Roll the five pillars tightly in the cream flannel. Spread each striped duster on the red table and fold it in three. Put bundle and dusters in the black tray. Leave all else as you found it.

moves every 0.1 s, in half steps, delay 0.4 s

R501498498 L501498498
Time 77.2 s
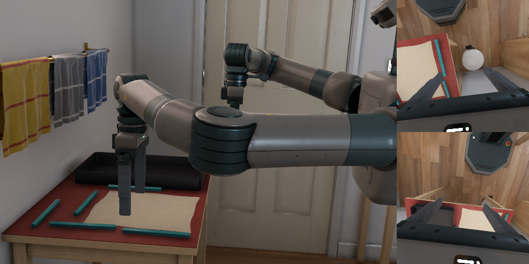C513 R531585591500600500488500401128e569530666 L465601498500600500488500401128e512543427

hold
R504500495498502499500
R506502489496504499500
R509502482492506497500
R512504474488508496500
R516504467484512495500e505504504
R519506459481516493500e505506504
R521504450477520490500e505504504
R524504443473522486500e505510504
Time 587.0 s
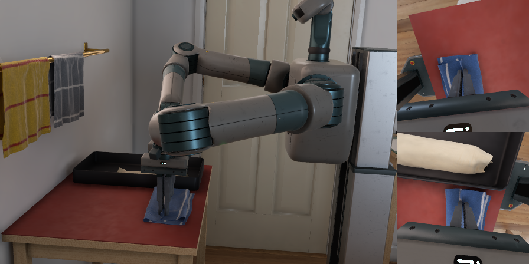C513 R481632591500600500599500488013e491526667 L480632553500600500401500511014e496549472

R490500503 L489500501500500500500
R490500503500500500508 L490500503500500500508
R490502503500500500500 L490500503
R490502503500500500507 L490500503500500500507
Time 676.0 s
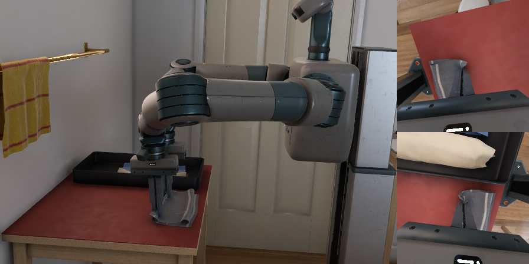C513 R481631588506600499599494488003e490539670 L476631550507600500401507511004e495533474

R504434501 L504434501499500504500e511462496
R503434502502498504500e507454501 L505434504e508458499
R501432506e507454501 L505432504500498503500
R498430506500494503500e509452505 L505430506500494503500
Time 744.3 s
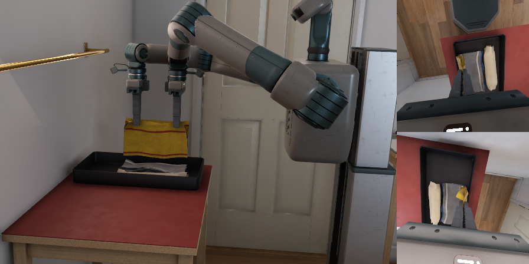C513 R447590662500600500510500600003e511529717 L484590659500600500490500400004e498495579

hold
hold
hold
hold
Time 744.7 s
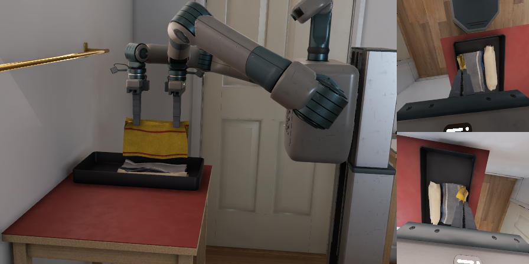C513 R447590662500600500510500600003e511529717 L484590659500600500490500400004e498495579

hold
hold
hold
hold
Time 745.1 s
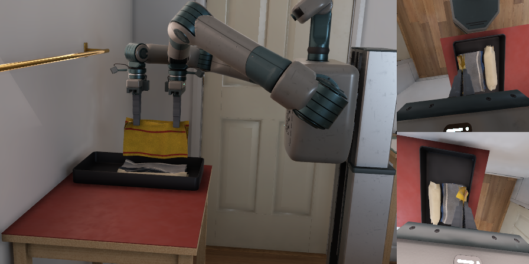C513 R447590662500600500510500600003e511529717 L484590659500600500490500400004e498495579

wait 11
R502498504 L502500504
R503502512 L504502511
R504506521 L505506519
R505512526 L508512526e496532522
R504518528 L506518528e490544523
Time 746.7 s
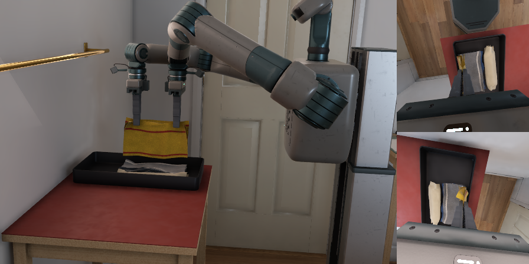C513 R447590662500600500510500600003e511529717 L484590659500600500490500400004e498495579

R503524525 L505524526e490546523
R503530520 L504530518
R503534512 L505534514
R502532501 L504534501
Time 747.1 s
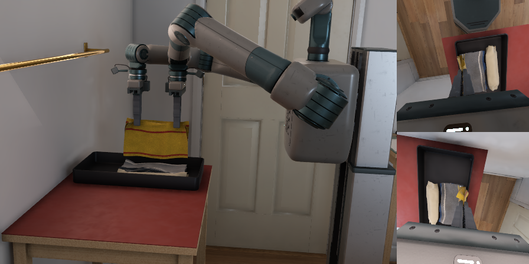C513 R447592666500600500510500600003e513530720 L485592662500600500490500400004e498499582

R501530488 L503530487
R498526473 L499526472
R497522462 L498522460
R497522458 L499522459
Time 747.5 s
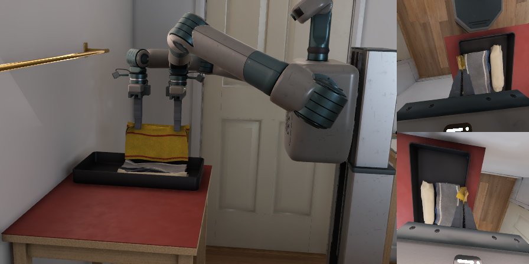C513 R447597669500600500510500600003e514533722 L485597666500600500490500400004e497504585

R498524460 L499524462
R498526463 L500526464
R499526466 L499528466
R499528466e483512477 L500528464e487508480
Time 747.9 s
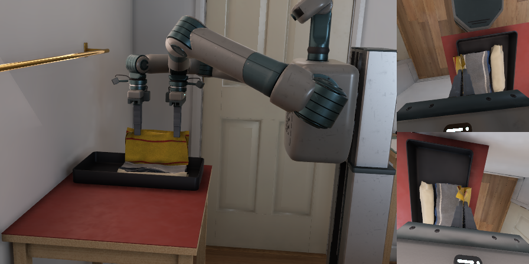C513 R447601666500600500510500600003e512535720 L485601663500600500490500400004e495505583

R497530465 L500530464e487508480
R497530465 L500530464e487510480
R499530466 L500532464e486512479
R499532466 L500532464
